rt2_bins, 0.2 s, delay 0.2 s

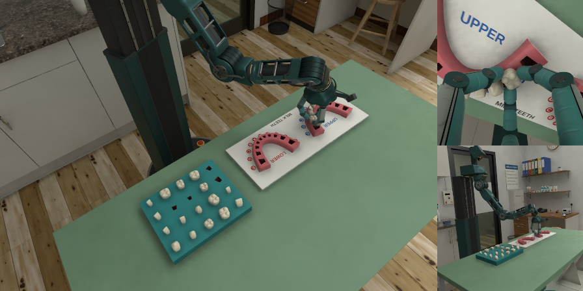R 554 108 50, 0 0 -100, -35 -94 0, 21, tips 0 -19 152, 16 9 151, -17 10 151. Base. Camera 702 -605 776, -39 48 -78, 83 56 -7

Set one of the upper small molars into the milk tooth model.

0 128 128 128 128 128 128 213 128 126 129 131 129 129 125 130 129 128 128 128
